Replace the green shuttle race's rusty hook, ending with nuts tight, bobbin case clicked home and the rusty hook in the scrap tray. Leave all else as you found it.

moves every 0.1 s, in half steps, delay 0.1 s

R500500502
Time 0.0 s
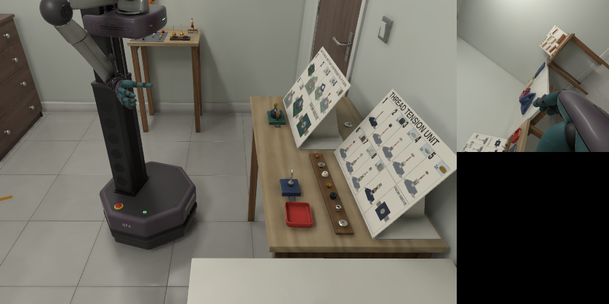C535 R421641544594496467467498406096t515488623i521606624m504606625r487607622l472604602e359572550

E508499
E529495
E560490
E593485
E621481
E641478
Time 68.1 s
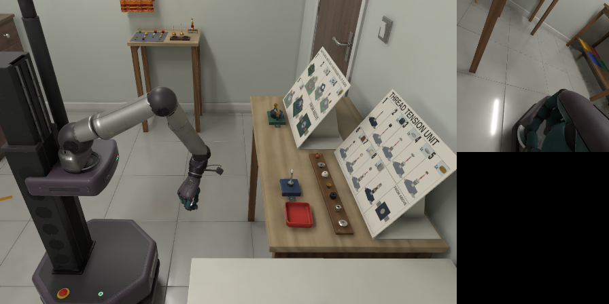C535 R466759515500600500455500411000t518538606i519553608m507545564r490542557l478541552e446633507

R518486499
R512490500
R508492501
R506494501
R504496499
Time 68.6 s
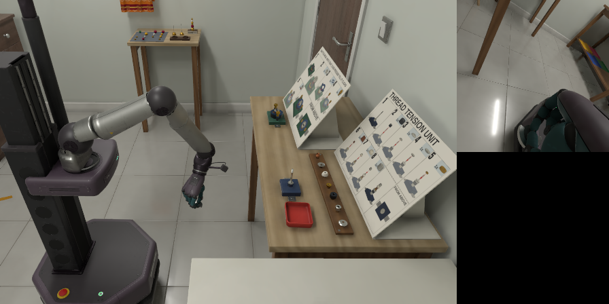C535 R469757515500600500455500411000t518538606i519553608m507545564r490542557l478541552e445632506

hold
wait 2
R498496498
R498490500e499492506
R498482500e499482506
R500472500e501474506
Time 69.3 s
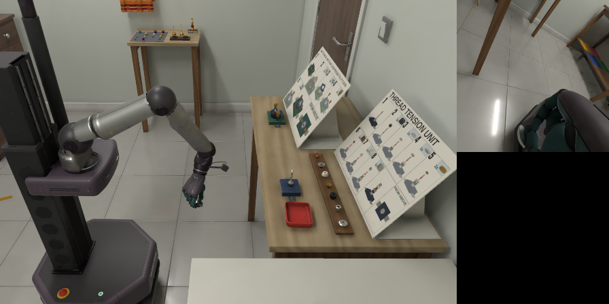C535 R470756515501600500455500411000t518538606i519553608m507545564r490542557l478541552e445631507

R500464498e500466502
R500454498e500458500
R498444498e498448500
R498436498e498440498
R498432498e498438498
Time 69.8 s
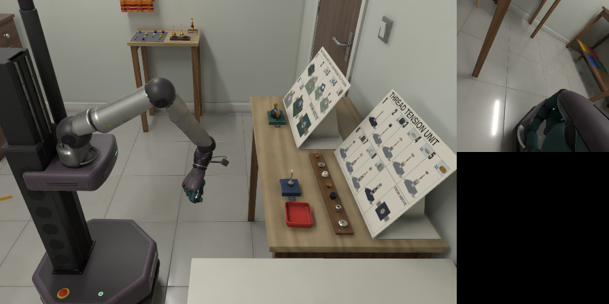C535 R470749515501600500455500411000t518538606i519553608m507545564r490542557l478541552e445624507

R500438498e500442500
R500440498e500444500
R500444498e502448500
R498444500e502448500
R498444500e502446500
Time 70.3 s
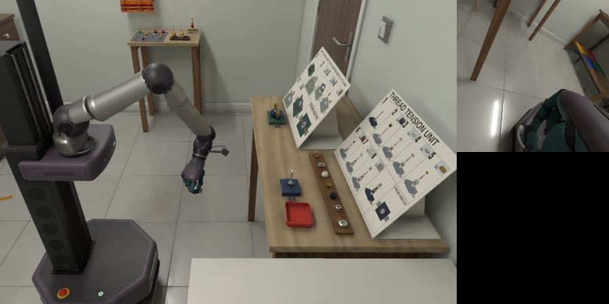C535 R470735515500600500455500411000t518538606i519553608m507545564r490542557l478541552e445610507

R498442500e500444502
R500440498e500444500
R500442498e500444500
R498440498e500444500
R498442498e500446500
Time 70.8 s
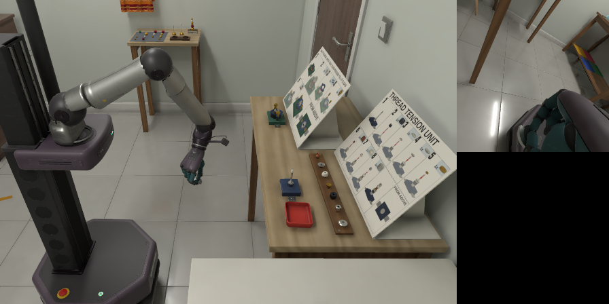C535 R470724515501600500455500411000t518538606i519553608m507545564r490542557l478541552e445598507

R498444498e500448500
R498450498e502452502
R500448498e502450502
R500446498e502448502
R500442498e502446500
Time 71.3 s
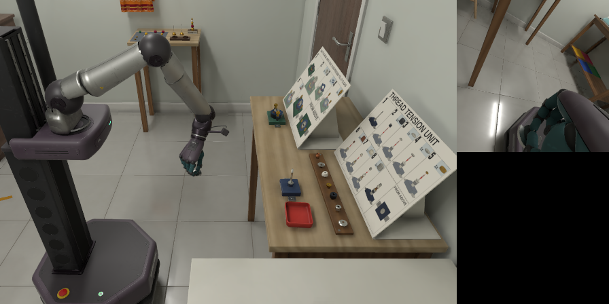C535 R470713515501600500455500411000t518538606i519553608m507545564r490542557l478541552e445587507

R498440498e500444500
R498444500e500446500
R498444500e500448500
R498446500e502450500
R498444498e500446500
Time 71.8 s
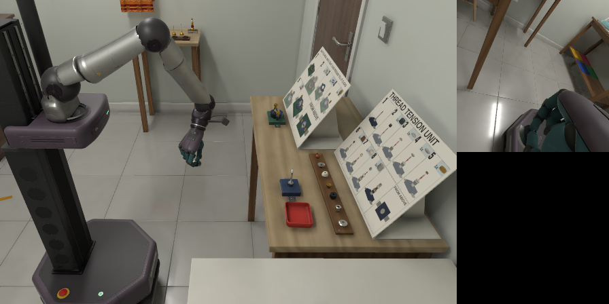C535 R470702515501600500455500411000t518538606i519553608m507545564r490542557l478541552e445576507

R498446498e502448502
R498442498e500446500
R500446498e502448500
R500444498e502446500
R500440498e500444500
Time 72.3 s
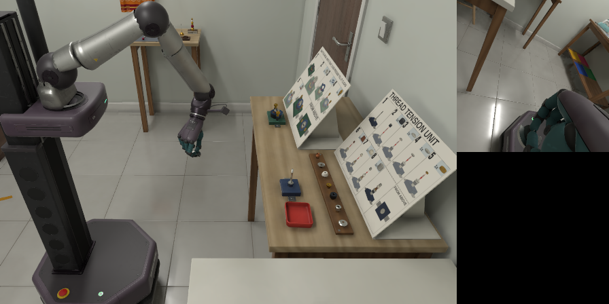C535 R470691515501600500455500411000t518538606i519553608m507545564r490542557l478541552e445565507

R498444498e500446500
R498446498e500448502
R498452498e504454501
R498460498e507460503
R498470498e504468501
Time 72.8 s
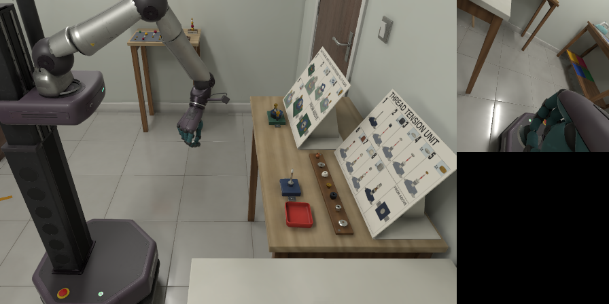C535 R470680515501600500455500411000t518538606i519553608m507545564r490542557l478541552e445555507

R498480498
hold
hold
hold
hold
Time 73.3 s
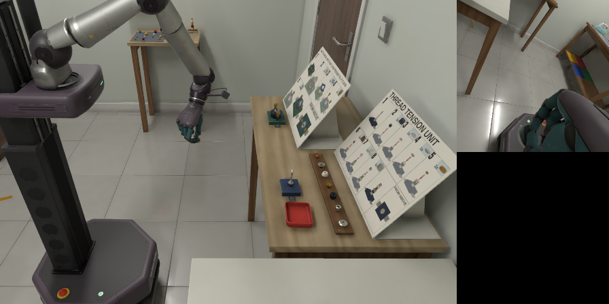C535 R470677515501600500455500411000t518538606i519553608m507545564r490542557l478541552e445552507

hold
B502500500
B508500500
B518500500
B529500500
B539500499
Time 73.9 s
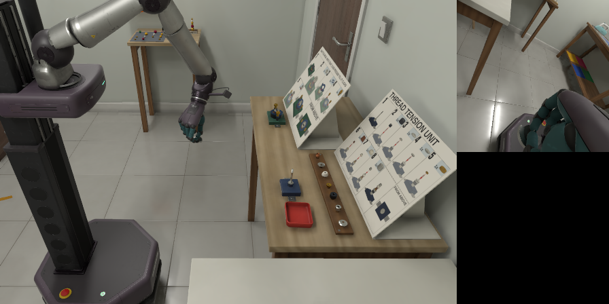C535 R475677515501600500455500411000t518538606i519553608m507545564r490542557l478541552e452552507

B546500499
B552500500
B556500500
B559500499
B560500499
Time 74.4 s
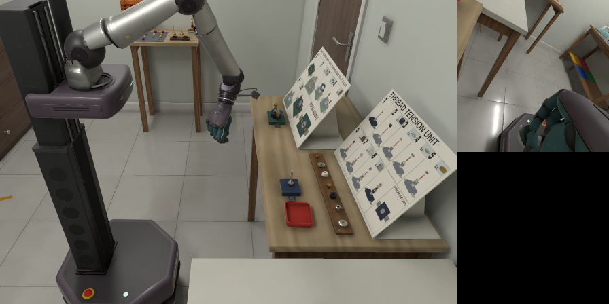C535 R502677515501600500455500411000t518538606i519553608m507545564r490542557l478541552e481552506

B560500500
B557500500
B553500499
B547500499
B539500500
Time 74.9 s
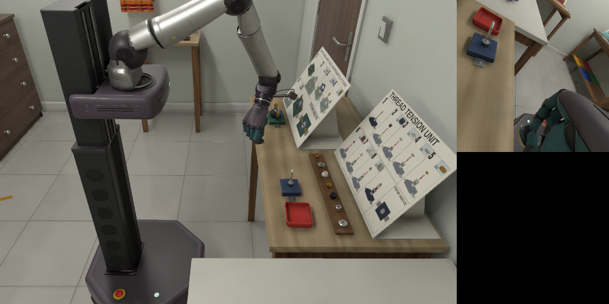C535 R534677514500600500454500411000t518538606i519553608m507545564r490542557l478541552e511552506

B530500500
B520500500
B510500500
hold
hold
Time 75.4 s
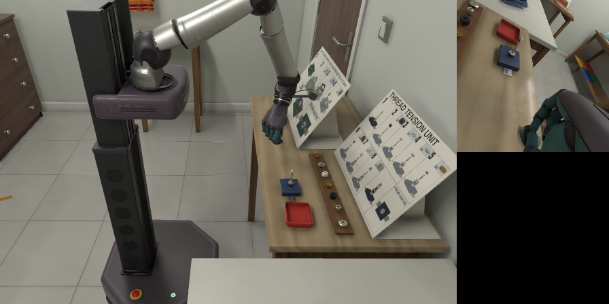C535 R546677514500600500454500411000t518538606i519553608m507545564r490542557l478541552e521552505

hold
hold
hold
hold
hold
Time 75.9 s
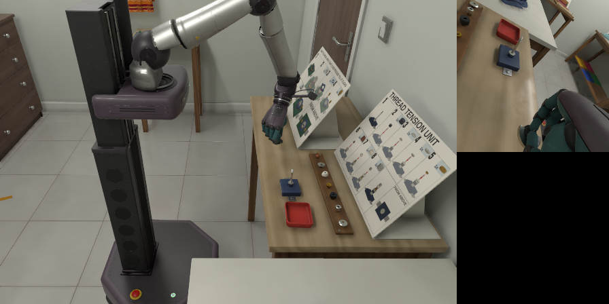C535 R545677514500600500454500411000t518538606i519553608m507545564r490542557l478541552e521552505

R500508498
R500520498498500498500
R502538498494500499500
R504548499492500500500
R504550499
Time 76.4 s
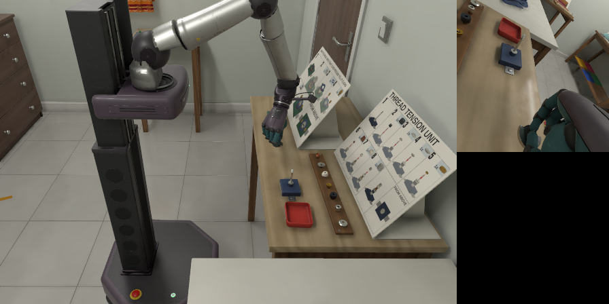C535 R546682513501600497454498411000t518538606i519553608m507545564r490542557l478541552e523557507

R504544499494500499500
R500534498
R498524498
R498516498
R498512498
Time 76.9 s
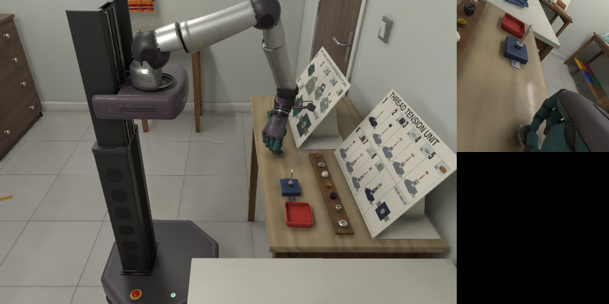C535 R546689513501600495454496411000t518538606i519553608m507545564r490542557l478541552e525563510

R500508498
hold
hold
hold
hold
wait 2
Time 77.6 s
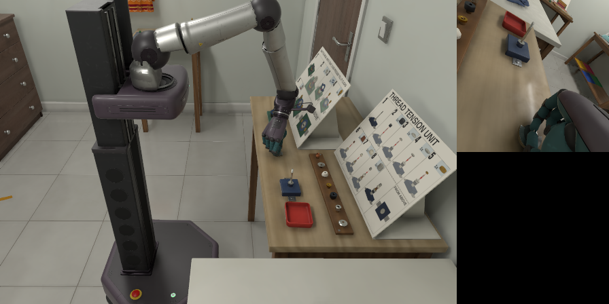C535 R547690513501600495454496411000t518537606i519553608m507545564r490542557l478541552e525564510

R495500497
hold
Rt500503499i501495497
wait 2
Rt500501500i501498499
Rt500501500i500500501
Rt500498500i499502500
Rt500496500i499505500
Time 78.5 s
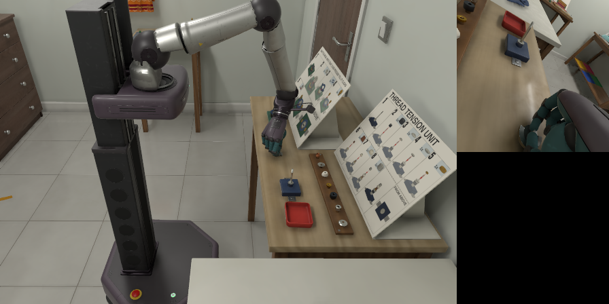C535 R546690513501600495454496411000t518537607i519553609m507545564r490542557l478541552e525564510

Rt500493500i499509499m500500502r500500502l500500502
Rt500493500m500499505l500500503
Rt500494501i499504500m500500506r500498506l500499503
Rt500495501i500501500m499500506r500499504l501498504
Rm499500505r500500504
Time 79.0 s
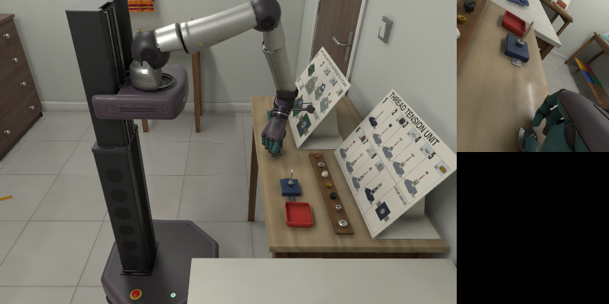C535 R546690513501600495454496411009t518530606i518562608m507544569r490541561l478540555e525564510

Rr500500502l501499504
Rt500499500m500500502r500500502l500500502
Rm500500501r500500502l500500502
Rt500501500r500500502
Rt500501500
Rt500501500r500499501
R498496498t500501500
R498492498
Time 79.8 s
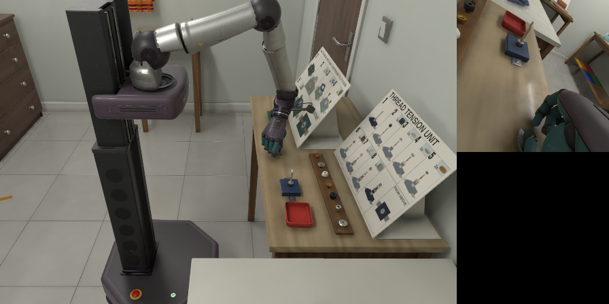C535 R546690513501600495454496411009t518529606i518562608m506544574r490541566l478539559e525564510

R500484500t500501501
R500474502t499494501i499507500
R500466502t499492500i499509500
R500456500t499494500
R498442498
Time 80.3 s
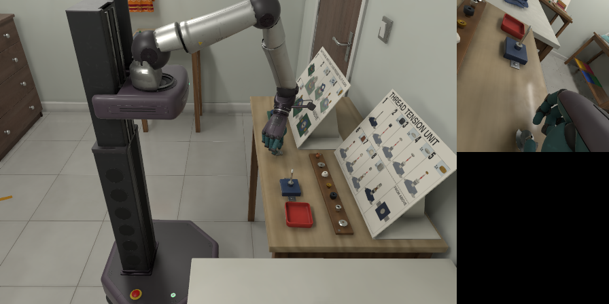C535 R546686514501600495454496411018t517523607i517569608m506544574r490540566l478539559e524560509

R498424498500498500500
R497406505502490500500
R494396511502480500500
R494412521500468502500
R493438530500460502500
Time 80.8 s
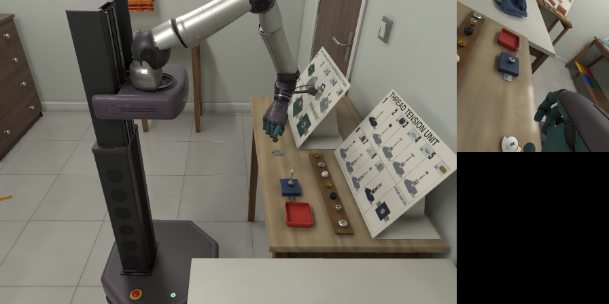C535 R546670515502600496460497408020t516523607i517571608m506544574r490540566l478539559e517546507

R492464536500454502500
R493478540502450502500e479470528
R493484540502450502500
R493486540502450502500
R493486540502450502500
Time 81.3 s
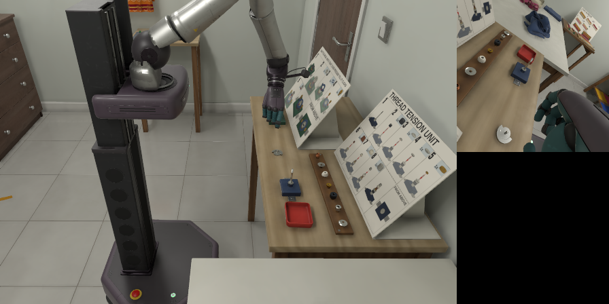C535 R545663523501600497492497400020t516523607i517571608m506544574r490540566l478539559e513540512

R493488540502450502500
R493488538502450502500
R493488540502450500500
R493488540502450500500
R493486540502450500500
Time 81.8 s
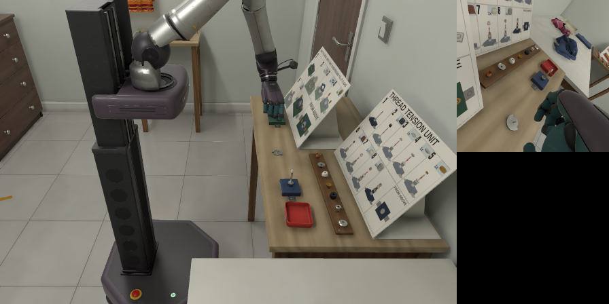C535 R544661531501600499527498404020t516523607i517571608m506544574r490540566l478539559e510536515

R491488540502450502500
R493488538500450500500
R491490538502450498500
R491490538501450494500
R489492539502452487500
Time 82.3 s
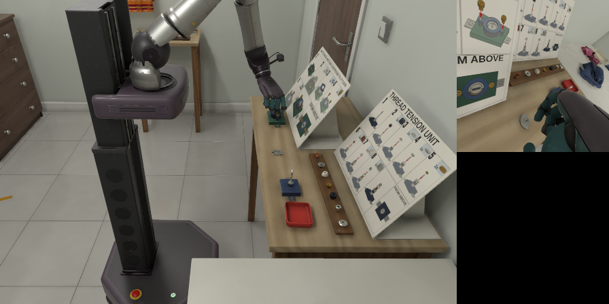C535 R543659539501600500559499419020t516523607i517571608m506544574r490540566l478539559e506532517

R487494537501454482500
R484498535502456477500
R484498535502456477500
R484498535504456477500
R484498535503456475500
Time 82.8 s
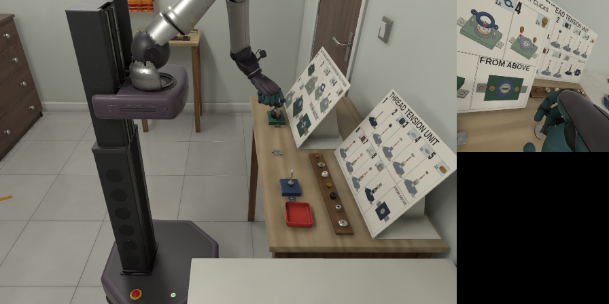C535 R542658547514599502581490442020t516523607i517571608m506544574r490540566l478539559e504531522

R484500535503456475500
R486500535503456475500
R486500535503456475500
R486500533501456475500
R486500533501456475500
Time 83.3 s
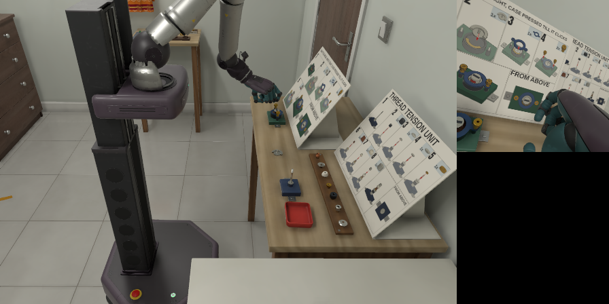C535 R540658555529595510592476469020t516523607i517571608m506544574r490540566l478539559e505534527

R486500535503456475500
R487500531504458477500
R487500529502462479500
R488498523503468483500e518528507
R490498520501474486500e517524503
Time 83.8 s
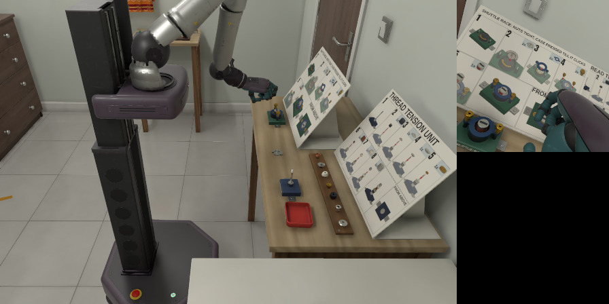C535 R538658562539590521592461496020t516523607i517571608m506544574r490540566l478539559e509540531

R494498511502482489500e513518502
R495500507501488494500
R496500503501492496500
R496498503
hold
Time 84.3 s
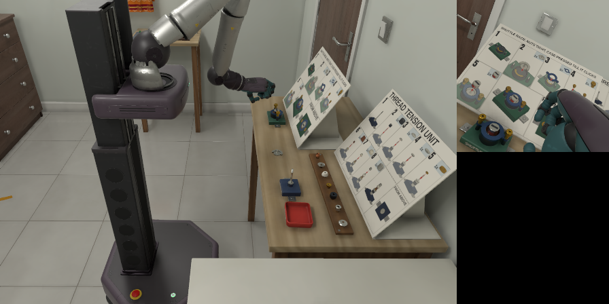C535 R537658565541587526590456506020t516523607i517571608m506544574r490540566l478539559e510542531

R498498500500498498500
hold
hold
hold
R500502500500500502500
R505504503499500504500
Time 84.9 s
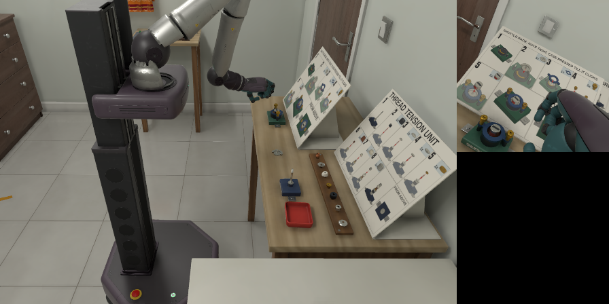C535 R537658565542587527589455507020t516523607i517571608m506544574r490540566l478539559e510542531

R510508508496502509500
R517510513492504512500
R522516520489506518500
R529520527488506523500
R534524530486506525500
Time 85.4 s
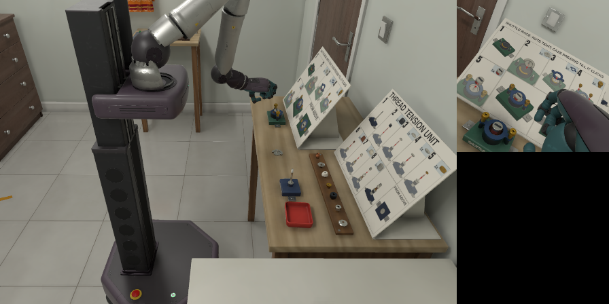C535 R540660568535591522592462507020t516523607i517571608m506544574r490540566l478539559e509540532

R536526532485506527500
R537526534485506527500
R537526534485508529500
R535526534485508529500
R535524532485506527500
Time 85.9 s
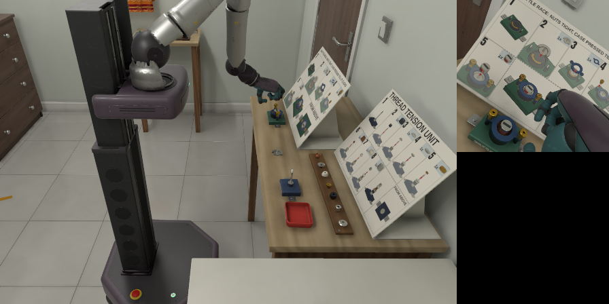C535 R547666573520597512598479506020t516523607i517571608m506544574r490540566l478539559e507539534

R530522531486506525500
R526518528488504521500
R518512519493504516500
R513508514496502511500
R507504507
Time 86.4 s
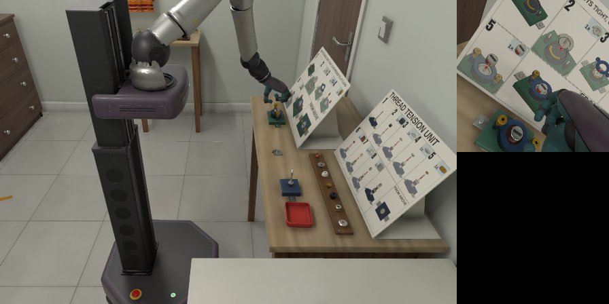C535 R553671579503600502600497502020t516523607i517571608m506544574r490540566l478539559e505541541

R505502503498500502500
R500500500498500502500
hold
hold
hold
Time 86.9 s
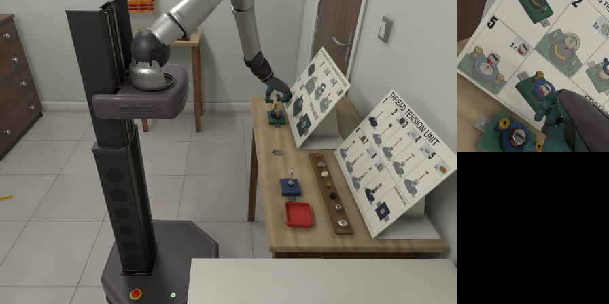C535 R554672580500600500600500502020t516523607i517571608m506544574r490540566l478539559e505541542

hold
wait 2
R498508500
R498518500
R498532502500502498500
R498540502
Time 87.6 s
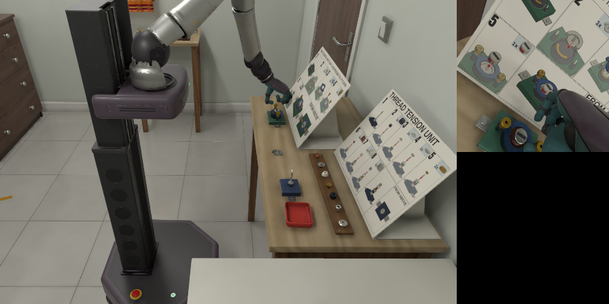C535 R554674581500600500600500502020t516523607i517571608m506544574r490540566l478539559e506544543

R498540502
R498534500
R500526498
R498518498
R498514498
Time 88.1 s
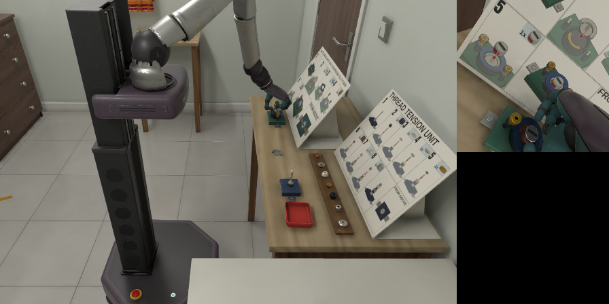C535 R554681581501600500600499501020t516523607i517571608m506544574r490540566l478539559e509549545

R498510498
hold
hold
hold
R499496496t501505500i500495500
R499494496
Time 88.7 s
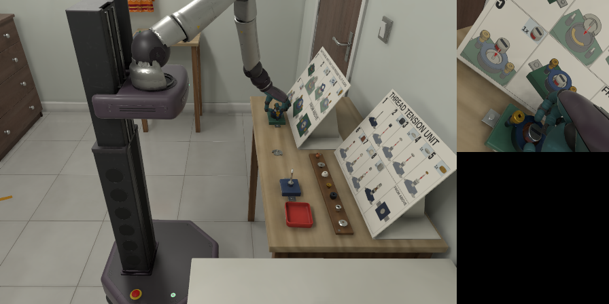C535 R554683581501600500600499501019t517523607i517570608m506544574r490540566l478539559e509551545

hold
Ri500495500
Rt500501500i501495500
Rt500502500i501495500
Rt499498500
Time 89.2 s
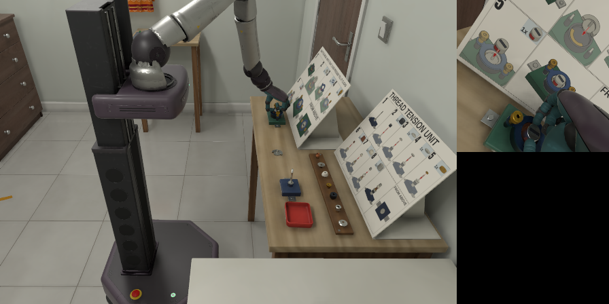C535 R554682581501600500600499501012t517527607i518563608m506544574r490540566l478539559e509550545

Rt500502498i500497498r500500499
R498498498t501506497i501494497m500500497r500500497l501501498
Rt501509496i501492495
Rm500500497r500500497l501501497
Rt501509497i502490496m500500497r500500497
R498494498m500500497l500500498
R500490498i502489495m500500497r500500497l500500498
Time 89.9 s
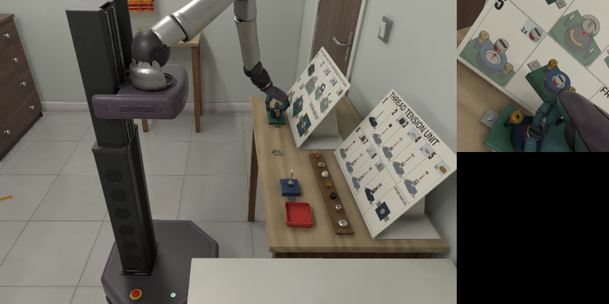C535 R554682581501600500600499501009t518529606i518563608m506544570r490540562l479540556e509550545

R500488498t500509496m500500497r500500497l500500498
R498484498m500500497l500501498
R498482498m500500497r500501497l500501498
R498486498m500500497l500501498
R500486498
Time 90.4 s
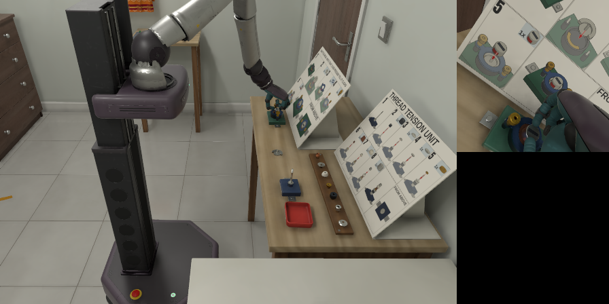C535 R554680581501600500600499501009t518529607i518562608m506544565r490540558l478541553e508548545

R498486498
R498486498m500501499r500501499l500501499
R498486498
R498480498
R498474498r500501499
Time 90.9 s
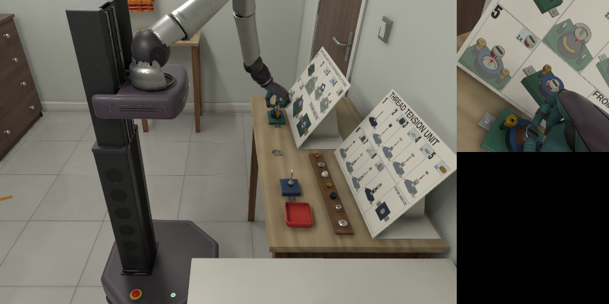C535 R554678581501600500600499501009t518529607i518562608m506545563r490541557l478542552e507546544

R498472498
R498474498
hold
R500488498
hold
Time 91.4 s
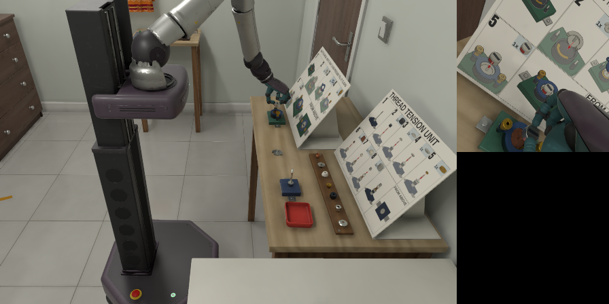C535 R554673581501600500600499501009t518529607i518562608m506545563r490542556l478542551e505543543

hold
hold
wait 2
R498494509
R496488521
R494486544
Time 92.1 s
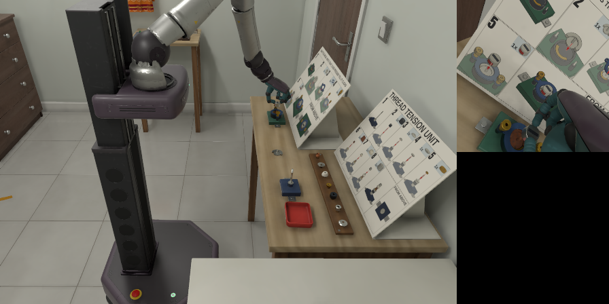C535 R554672582501600500600499501009t518529607i518562608m506545563r490542556l478542551e505542543

R493488562500500502500
R492490587
R491494603
R490496620
R487502629t499509495r499501500
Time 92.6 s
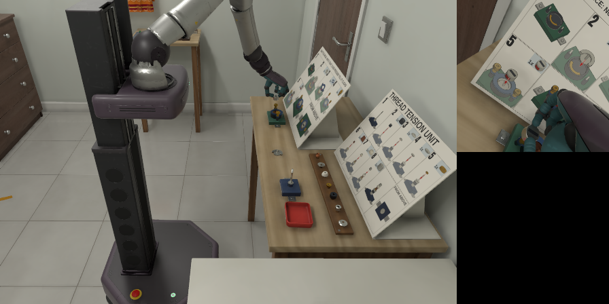C535 R553670597500600500600500501009t518529607i518562608m506545563r490542556l478542551e504546550

R488514630502500502500
R489530624
R489548604
R490562579
R493566550
